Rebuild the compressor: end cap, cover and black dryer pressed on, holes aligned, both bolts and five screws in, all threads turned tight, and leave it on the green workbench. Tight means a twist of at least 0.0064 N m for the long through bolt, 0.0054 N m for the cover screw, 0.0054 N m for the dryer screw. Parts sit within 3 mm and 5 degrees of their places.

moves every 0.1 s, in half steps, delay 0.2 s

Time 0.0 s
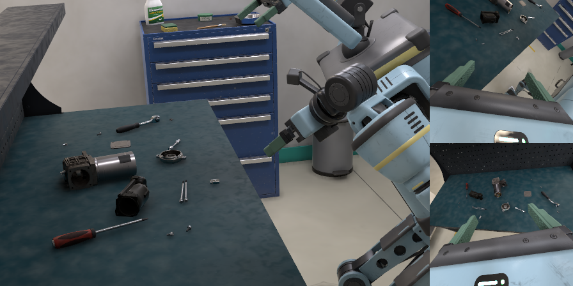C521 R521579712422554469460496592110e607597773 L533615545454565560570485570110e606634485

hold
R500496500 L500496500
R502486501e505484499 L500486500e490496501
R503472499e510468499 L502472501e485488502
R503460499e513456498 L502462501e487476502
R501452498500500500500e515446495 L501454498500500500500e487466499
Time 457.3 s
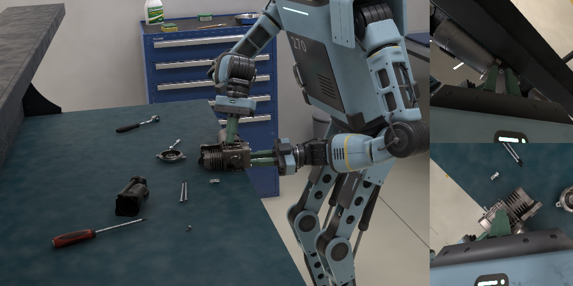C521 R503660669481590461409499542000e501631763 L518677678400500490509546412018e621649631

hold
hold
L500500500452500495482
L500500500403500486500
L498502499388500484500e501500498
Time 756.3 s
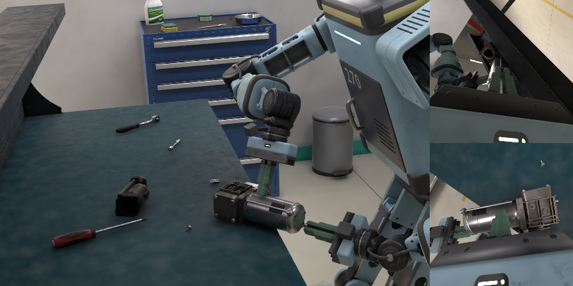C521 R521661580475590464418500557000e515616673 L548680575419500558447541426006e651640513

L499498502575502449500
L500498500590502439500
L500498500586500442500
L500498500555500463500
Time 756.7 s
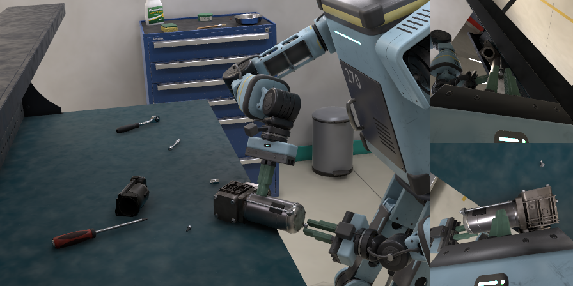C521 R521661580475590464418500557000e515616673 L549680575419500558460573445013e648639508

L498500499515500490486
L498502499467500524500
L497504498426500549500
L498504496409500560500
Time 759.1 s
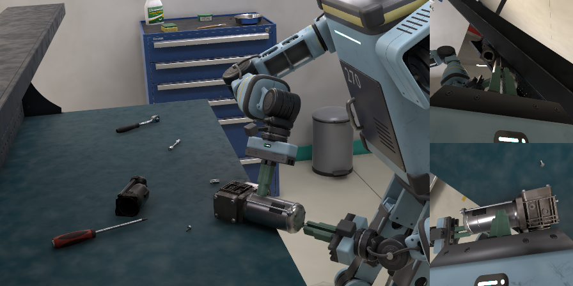C521 R521661580475590464418500557000e515616673 L548680575419500558446537424006e651640514

L500498500591502440500
L500498500586502442500
L500498500555500463500
L498500499515500490486
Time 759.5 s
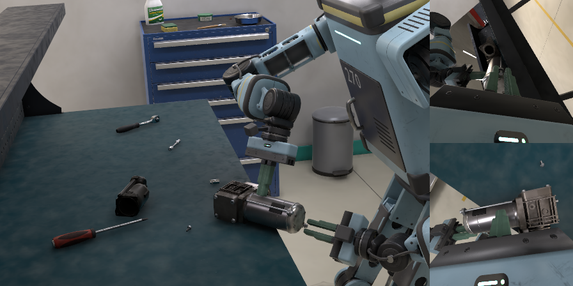C521 R521661580475590464418500557000e515616673 L549680575419499558465581453013e648639509

L498502499465500523500
L497504498425500551500
L498504496409498562500
L498504496412498557500
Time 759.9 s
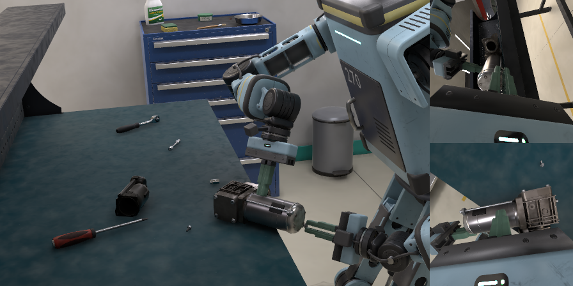C521 R521661580475590464418500557000e515616673 L549680575419499558468584456006e648639509

L497502498443498536500
L498500499485498510510
L499500502535500477507
L501498503576502450500
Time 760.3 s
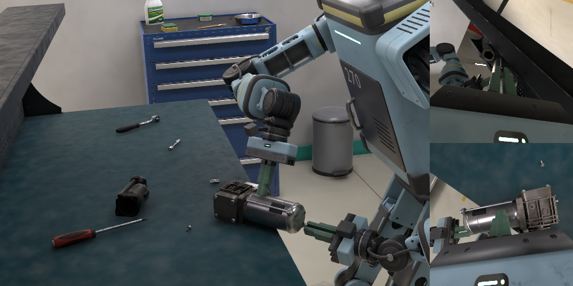C521 R521661580475590464418500557000e515616673 L548680575419499558446538425006e651640513

L500498500592502439500
L500498500586502442500
L498498499555500463500
L498500499515500490486
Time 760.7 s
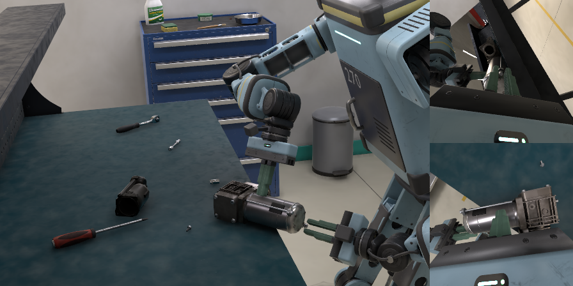C521 R521661580475590464418500557000e515616673 L549680575419499558470586459013e646638507

L498502499465500523500
L499504497426500549500
L498504496410498561500e528510540
L498504496412498557500
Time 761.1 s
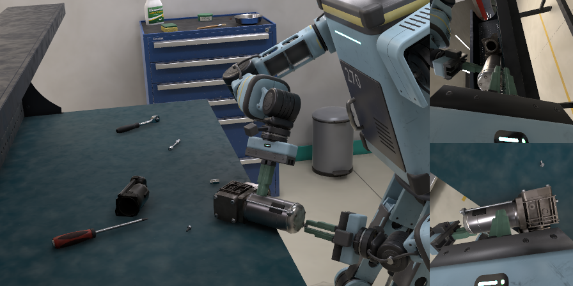C521 R521661580475590464418500557000e515616673 L549679575418499558472589463006e646638507

L499502497443498536500
L500502500485500510510
L502500501535500477507
L500498500576500450500
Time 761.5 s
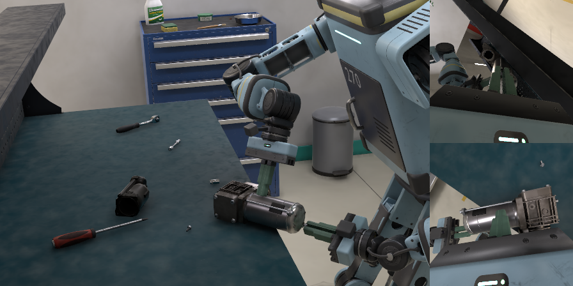C521 R521661580475590464418500557000e515615673 L548680575418499558446537424008e651640514

L499498502592502439500
L500498500586502442500
L498498499555502463500
L498500499515500490486
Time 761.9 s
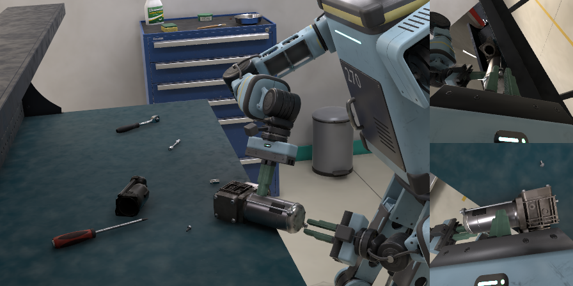C521 R521661580475590464418500557000e515615673 L549680575419499558470586459013e646638507

L498502499465498523500
L499504497426498549500
L498504496410500561500
L498504496412500557500
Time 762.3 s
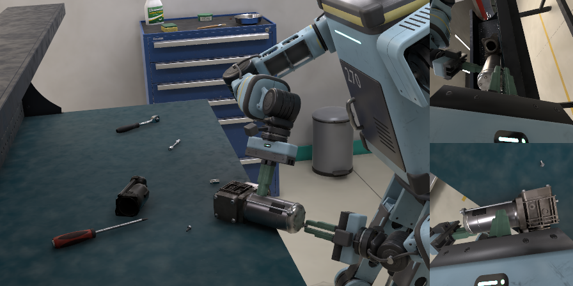C521 R521661580475590464418500557000e515615673 L549680575418499558468584456006e648639509

L499502497445498537500
L501502498485498510510
L500500500535500477507
L501498503576502450500
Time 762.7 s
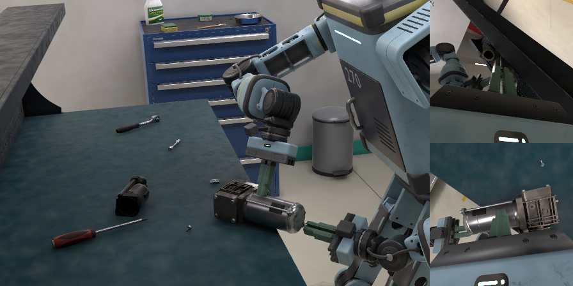C521 R521661580475590464418500557000e515615673 L548680575418499558446537425006e651640513

L499496502592502439500
L500498500586502442500
L498500499555502463500
L498500499515500490486
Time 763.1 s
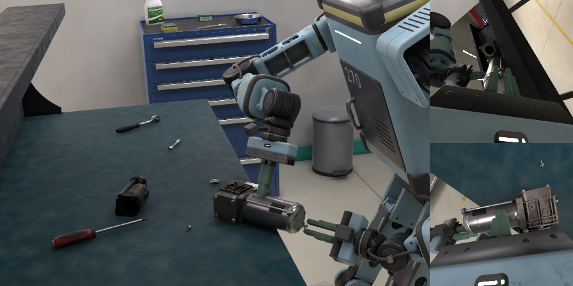C521 R521661580475590464418500557000e515615673 L549679575419499558470586459013e646638507

L498502499465498523500
L499504497426498549500e525510532
L498504496409498560500
L498504496412498557500
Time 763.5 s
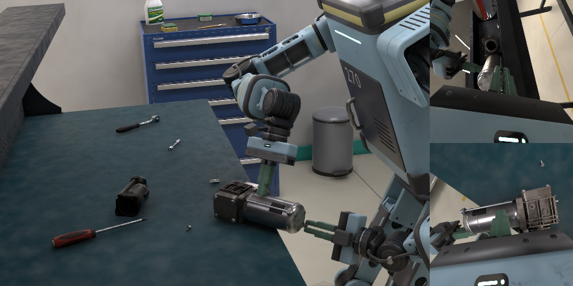C521 R521661580475590464418500557000e515615673 L548679575418499558472589463006e646638507

L499502497446500535500
R500520500 L501502498481500512500
hold
hold
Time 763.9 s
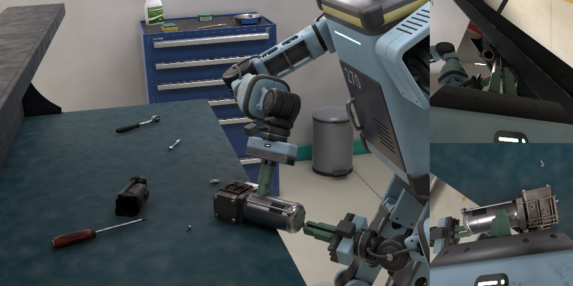C521 R521661580475590464418500557000e515616673 L548680575419499558446537425006e651640513

L502500501540502472510
L502500504578502447507
L499498502592502439500
L498498499586502442500
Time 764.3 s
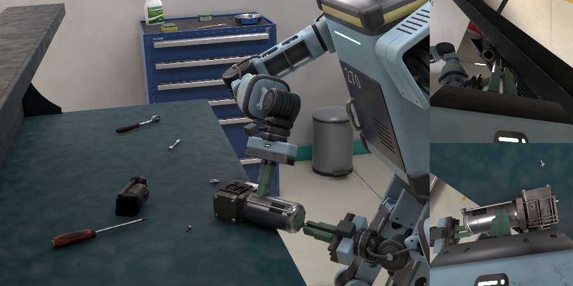C521 R521661580475590464418500557000e515616673 L548680575419499558449549429015e650640512

L498500499555500463500
L500500500515500490486
L500502500465500523500
L499506497426500549500
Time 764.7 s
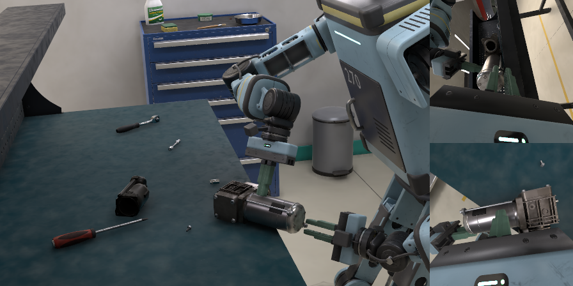C521 R521661580475590464418500557000e515616673 L548680575419499558479594472013e645638506

L498506496410498561500
L498504496412498557500
L499504497443498536500
L501502498485500510510
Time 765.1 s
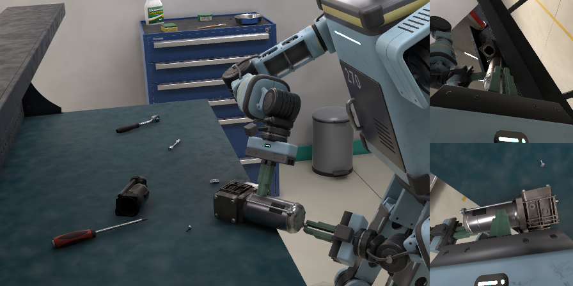C521 R521661580475590464418500557000e515616673 L548680575419499558451555432006e650640512

L502500501535500477507
L502498501575500449500e487492478
L502498501594502437500
L502498501590502439500
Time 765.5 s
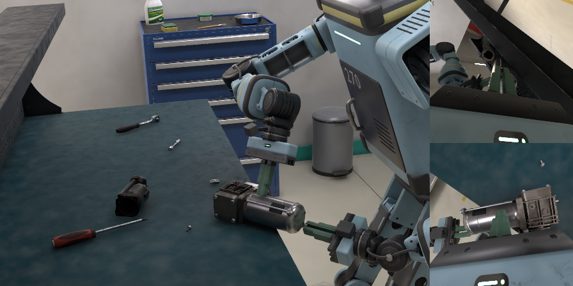C521 R521661580475590464418500557000e515616673 L548680575418499558452557433006e649639511

L500498500558502462500
R500522500 L498500499515500490486
L497502498465500523500
L497504498426500549500
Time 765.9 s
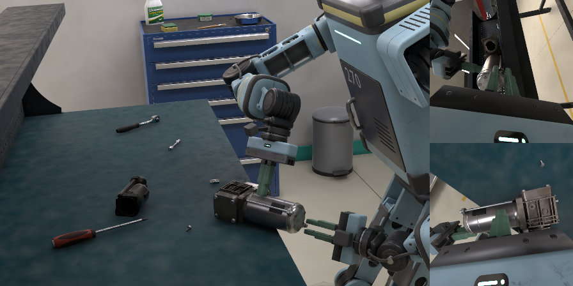C521 R521661580475590464418500557000e515615673 L549679576419499558479594473008e646638506

L498504496410498561500
L498504496414498558500
L499502497446498535500
L498502499486500508510
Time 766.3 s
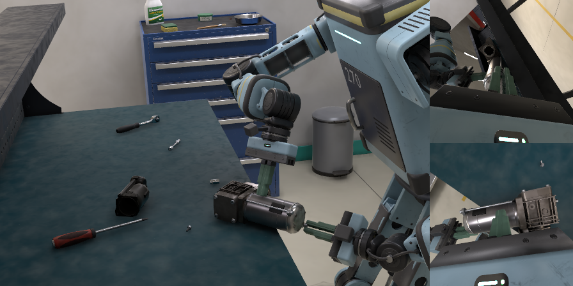C521 R521661580475590464418500557000e515615673 L548680575419499558454562437006e649639511

L500500500535500477507
L501498503574500451500
L499496502591502440500
L498498499589502441500
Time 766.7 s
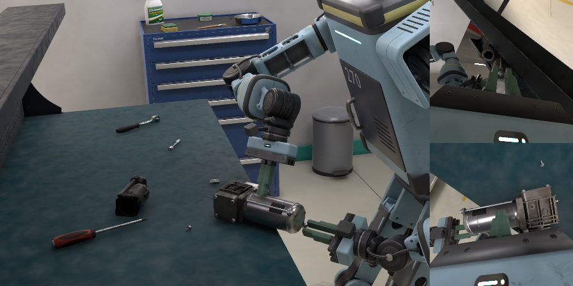C521 R521661580475590464418500557000e515615673 L548680575418499558452558434013e649639510

L498500499556502461500
L500500500513500489486
L500502500465500523500
L498504499425500551500
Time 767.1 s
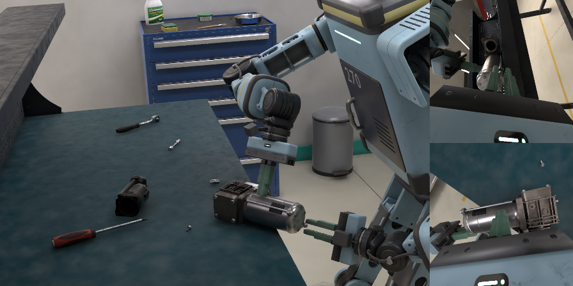C521 R521661580475590464418500557000e515615673 L548679576419499558480594473009e645638506

L498506496409498562500
L498504496414498558500e526512541
L499504497443498536500
L498502499485500510510
